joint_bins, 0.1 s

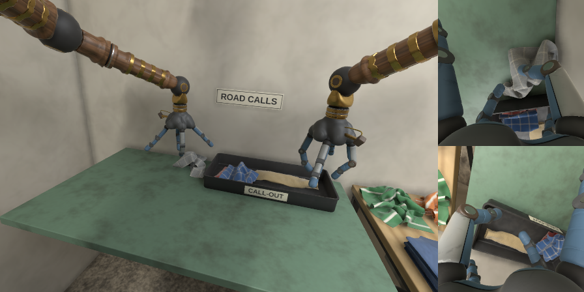R joints 54 93 -120 97 89 -60 -28, 671 -376 169, 0 0 -100, 34 94 0, 58, tips 0 -39 179, 146 0 158, 0 39 179, -146 0 158. L joints 27 77 -108 63 86 -68 -109, 809 195 97, -1 0 -100, 84 54 -1, 46, tips 0 33 179, 144 0 159, 0 -33 179, -146 0 158. Torso joints 478. Base. Camera -42 -196 485, 90 22 -36, 26 -96 6

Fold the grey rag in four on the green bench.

128 128 128 128 128 128 128 75 128 128 128 128 128 128 128 128 128 128 128 128 126 127 128 125 126 129 131 60 128 128 128 128 128 128 128 128 128 128 128 128 128 128 128 128
